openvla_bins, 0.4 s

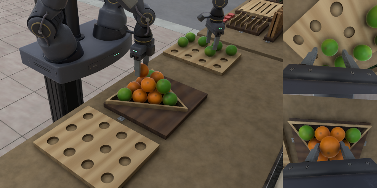R 1 -96 1125, -4 81 58, 48 -50 72, 56. L 352 -251 1429, -4 81 58, -23 -58 79, 70. Base. Camera 701, 3 -81 -58

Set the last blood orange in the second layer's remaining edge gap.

129 144 137 128 128 128 122 128 148 143 128 128 129 161 128 128 128
